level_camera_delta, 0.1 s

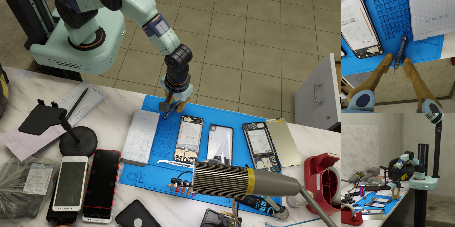R 45 692 415, 3 100 3, -77 0 64, 26. Camera 719, 4 88 48, 100 -4 0

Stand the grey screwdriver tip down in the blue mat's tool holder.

R501499501513500490500
